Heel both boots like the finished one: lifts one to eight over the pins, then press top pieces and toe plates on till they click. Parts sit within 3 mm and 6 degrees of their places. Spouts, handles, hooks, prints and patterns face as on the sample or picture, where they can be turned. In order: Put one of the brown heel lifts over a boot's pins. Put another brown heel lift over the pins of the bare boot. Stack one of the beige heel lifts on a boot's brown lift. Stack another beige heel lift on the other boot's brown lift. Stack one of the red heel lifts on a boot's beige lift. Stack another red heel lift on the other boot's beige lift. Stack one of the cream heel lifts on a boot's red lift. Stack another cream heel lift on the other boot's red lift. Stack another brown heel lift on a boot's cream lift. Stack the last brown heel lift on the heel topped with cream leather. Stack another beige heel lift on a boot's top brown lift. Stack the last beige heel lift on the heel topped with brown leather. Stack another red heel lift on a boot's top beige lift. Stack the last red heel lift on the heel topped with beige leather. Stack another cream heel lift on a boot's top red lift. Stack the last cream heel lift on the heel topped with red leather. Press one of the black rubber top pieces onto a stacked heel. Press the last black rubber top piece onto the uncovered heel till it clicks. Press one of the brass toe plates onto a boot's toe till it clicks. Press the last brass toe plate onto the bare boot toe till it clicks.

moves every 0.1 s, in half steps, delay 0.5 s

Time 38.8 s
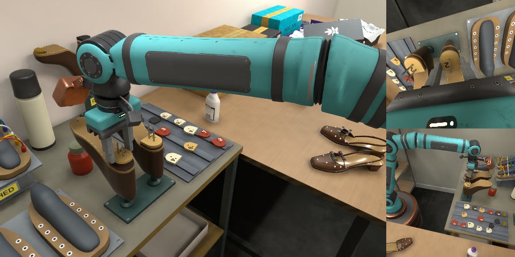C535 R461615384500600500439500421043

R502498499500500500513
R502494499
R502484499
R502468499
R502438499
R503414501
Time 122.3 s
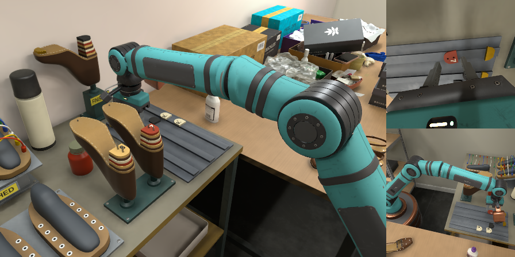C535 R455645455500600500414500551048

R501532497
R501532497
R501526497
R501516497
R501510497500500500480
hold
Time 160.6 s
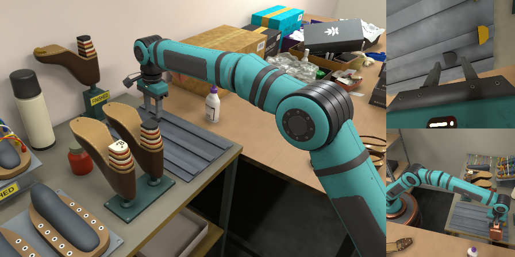C535 R468647480500600500428500570048

R501532497
R501532497
R501526497
R501516497
R501508497499500503478
hold
R502500499
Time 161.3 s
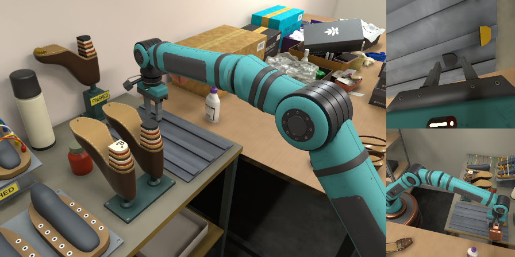C535 R468650479500600500428500570048

hold
R502498499
R502486499
R501470497502498499500
R500436496502494499500
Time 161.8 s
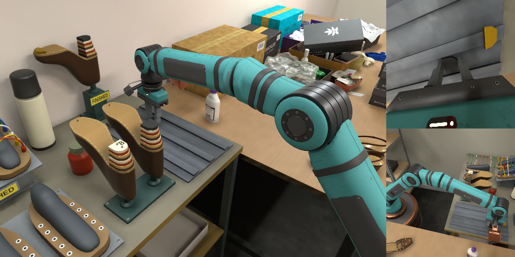C535 R468654479499600500428500570035

R500404489502488499500
R498372477500468500500
R498354461500446500500
R498358446500422500500
R498374437500408500500
R497394429500400500500
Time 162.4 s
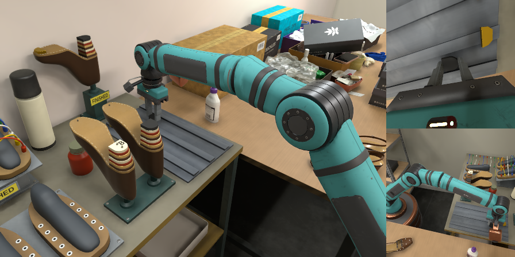C535 R468649479500600500427500568035

R497406425500398500500
R497418418500396500500
R496424412500396500500
R496432408500396500500
R497436405500396500500
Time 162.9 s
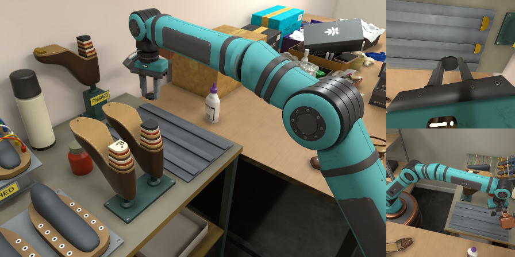C535 R468623471500600500405500530035

R496442401498396501500
R496448397498398501500
R495454395498398501500
R494458393500398500500
R495462391500396500500
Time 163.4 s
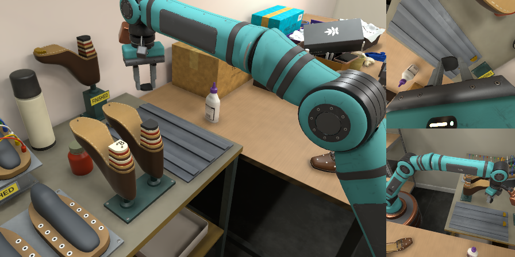C535 R467607455500600500409501459035

R494468389500396500500
R496472388498396501500
R494478389498396501500
R494484387498396501500
R494490382498398501500
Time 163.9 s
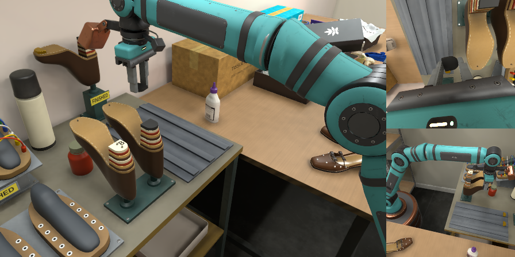C535 R465598434501600500459500409035

R493498372500400500500
R494508363500404500500
R494528367500422500500
R496542382497444499500
R497548418497468499500
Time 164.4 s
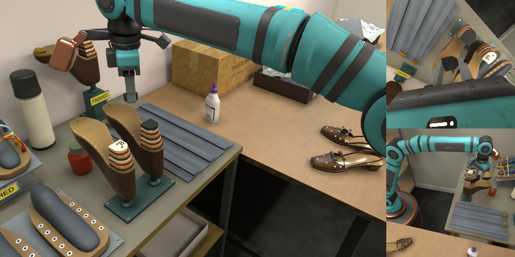C535 R464594412500600500530500405035

R499542452
R499526478
hold
hold
R502498499
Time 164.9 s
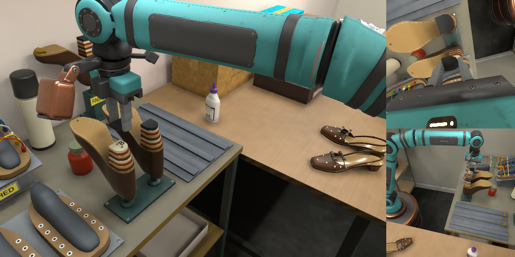C535 R462598387500600501577500436035

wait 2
R503504501
R503510501
R503514501
R502516499
R502514499
R502514499
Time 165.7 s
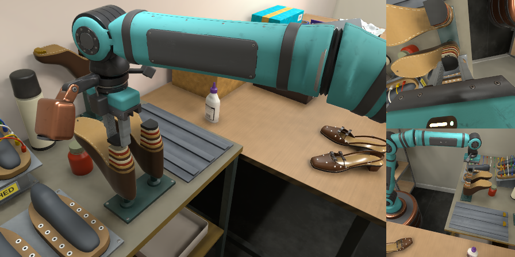C535 R462603383500600500579500439035

R504514498
R502520499
R504524498500500500500
R504530498
R502534499
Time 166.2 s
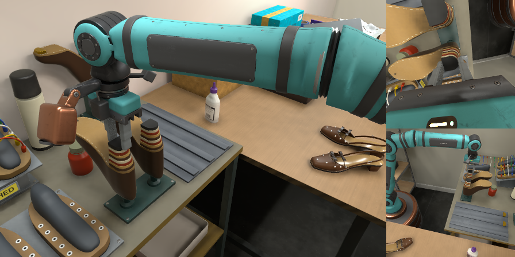C535 R462606383500600500579500439035

R502536499
R502538499
hold
hold
R503518497
R504500498
R504496498
R504496498500500500513
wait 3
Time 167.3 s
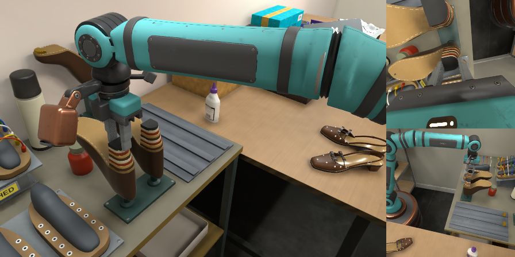C535 R462606384500600500579500439035

R501494497
R501484497
R500466500
R500436509
R498412525
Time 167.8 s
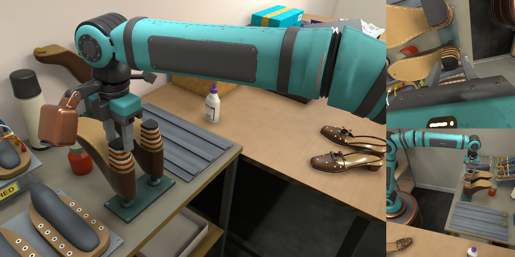C535 R462606383500600500579500439048

R494406560
R488416597500500500483
R480448633
R477480655
R475512666
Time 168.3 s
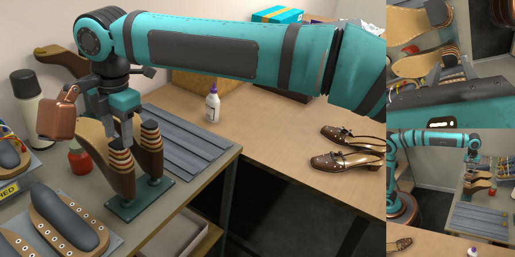C535 R462602384500600500579500439048

R477532670502502499500
R476548668
R477560665502502499500
R478570658
R479578656500502500500
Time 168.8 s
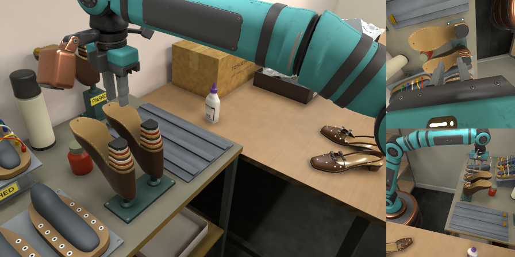C535 R459588403500600500579500439031

R480584651
R480590647
R479598641
R481606635502502499500
R482614626
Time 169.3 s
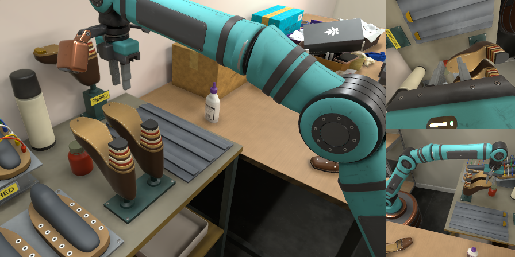C535 R454597436500600500579500438031

R484620617
R488620595
R490612570
R495590544
R498562521
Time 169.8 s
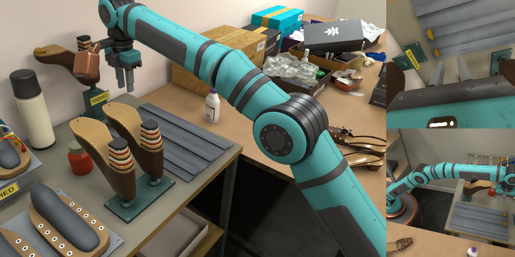C535 R449616466500600499578500437031

R501536506
hold
hold
hold
hold
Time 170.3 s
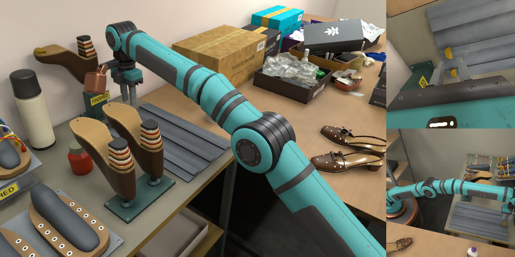C535 R447640485500600500578499437031

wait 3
R500496496
hold
hold
R503502497
R503510497
R503522497
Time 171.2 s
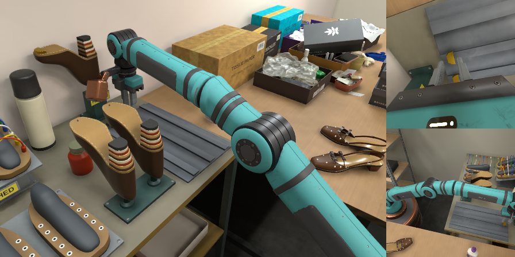C535 R447645486500600500578500437031

R501530497
R501530497
R501524497
R501516497
R501508497500502500479
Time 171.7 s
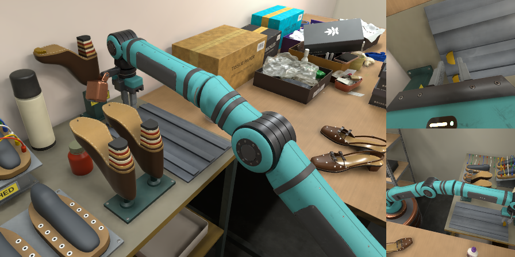C535 R447646486500600500578500437031

hold
hold
hold
R501496497
R501488497
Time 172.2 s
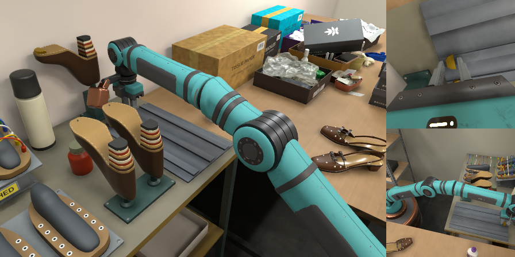C535 R446652486500600500577500437020

R502474495
R501446488
R503420477
R501396453501498502500
R503382429
R502376405
R504380391500498500500
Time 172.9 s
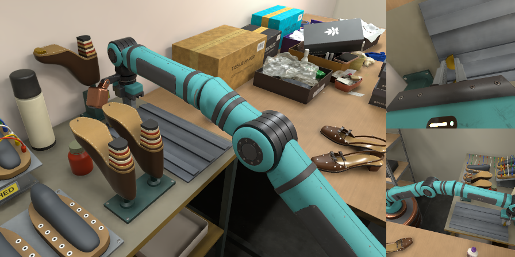C535 R446651486500600500577499436019

R502388381
R501394375
R503400369500498500500
R504406365500496500500
R505414362
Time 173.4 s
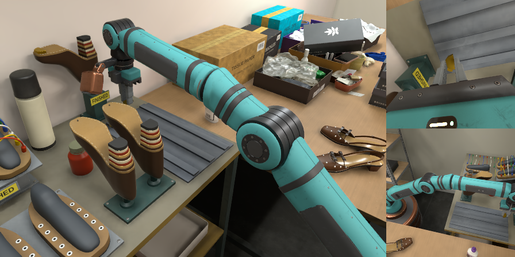C535 R446629475500600500578500437019

R502424361
R503444374
R501466390
R503490422
R500506452
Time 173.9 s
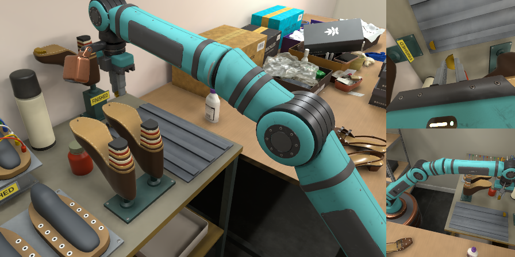C535 R446611452500600500578500438019

R501510478
hold
R502500495
hold
hold
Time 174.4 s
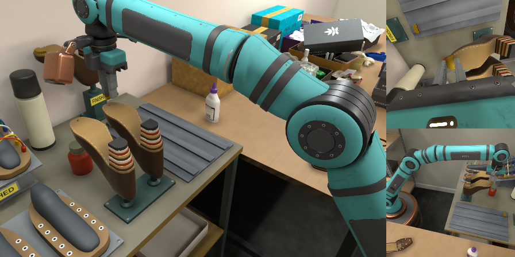C535 R447601429500600500579500439019

hold
R501504497
R499510498
R498514496
R498514496
R501514497
R503514497
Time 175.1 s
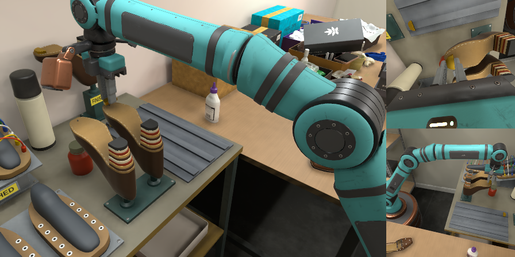C535 R447603426500600500579500439019

R503514497
R503518497
R503524497
R503530497
R503534497
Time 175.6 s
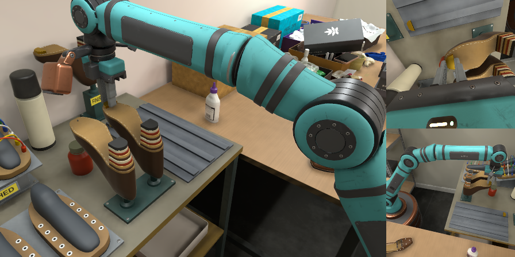C535 R446606426500600500579500439019

R502536495
R502538495
hold
hold
R503518497
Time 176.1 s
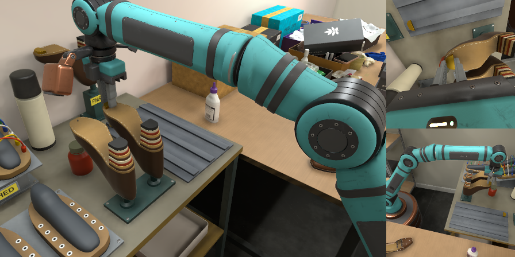C535 R446606426499600501579501439019

R503500497
R503496497
R502494495499500498513
hold
hold
hold
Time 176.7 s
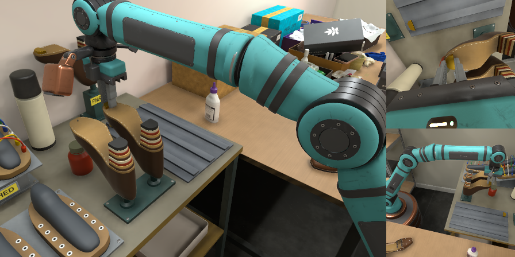C535 R446606426499600501579501439019

R504494498
R502484499
R501470502
R499452512
R493444529
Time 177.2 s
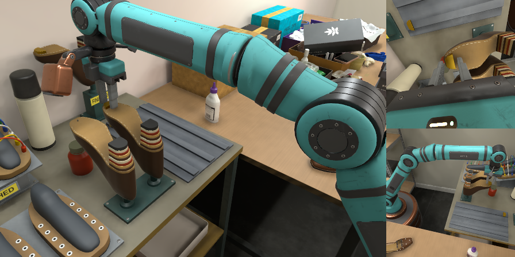C535 R446606426500600501579501439032

R486464563
R478496593500500500519
R472542620
R471576631499502498500
R472604629
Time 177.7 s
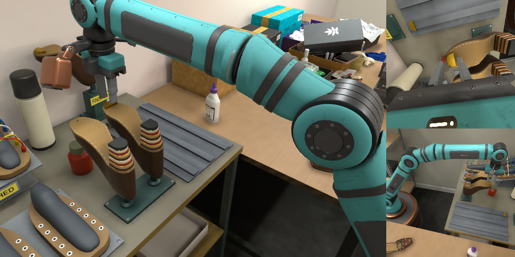C535 R446600428500600500579500439032

R475622621500504500500
R476634605
R481640590
R486638567
R490628546
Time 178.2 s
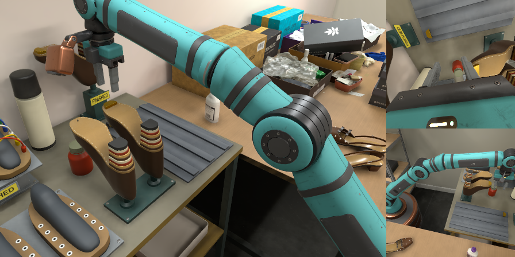C535 R441605447500600500579500439051

R496598526
R499568512
R499536503
hold
R501502497
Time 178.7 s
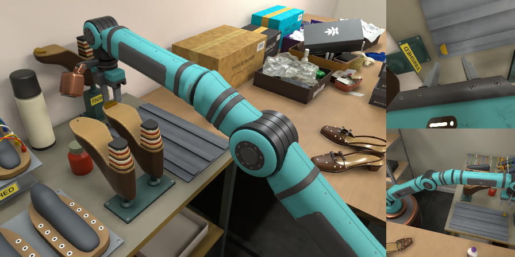C535 R437633467500600500578500437051

hold
hold
R501502497
R501510497
R502522499
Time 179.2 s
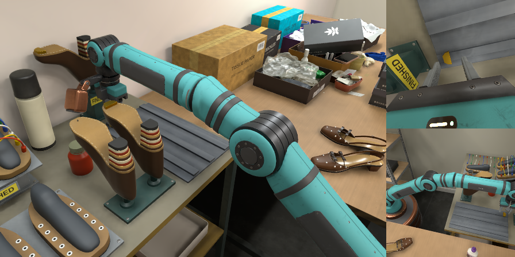C535 R436644469500600500578500437051

R502532499
R502532499
R501526497
R501516497
R501508497500502500460
R501502497500502500460
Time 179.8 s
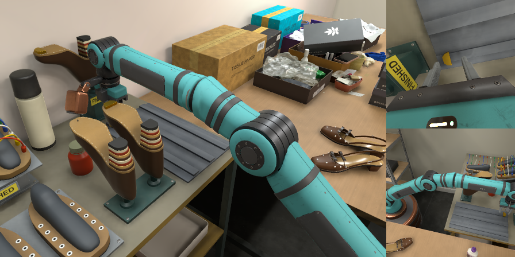C535 R436646469500600500578500437051

R501500497500500500468
hold
R503496497
R503486497
R503468497
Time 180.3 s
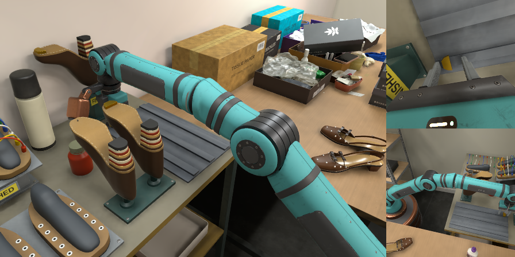C535 R436652470500600500578500437031

R502438495
R500408489
R499378474
R498356457
R498348435
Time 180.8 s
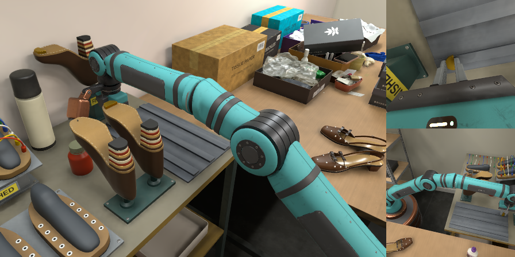C535 R436651469500600500578500437019

R497348418
R496358401500498500500
R495368386
R495380375
R495390365500498500500
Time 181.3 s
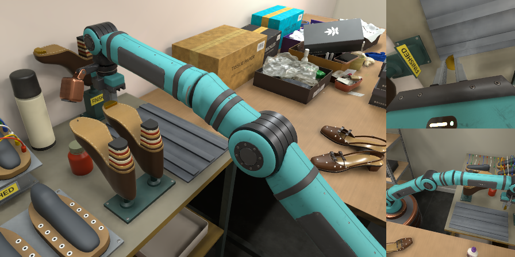C535 R436631465500600500578500437019

R493406356
R492422348500498500500
R493450346
R493480350500498500500
R493520376
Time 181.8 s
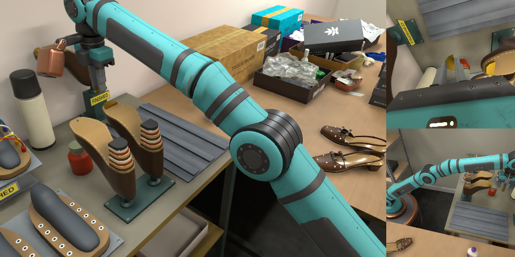C535 R434604445500600500578500438019

R496550408
R498558446
R500550471
R501530488
R503512497
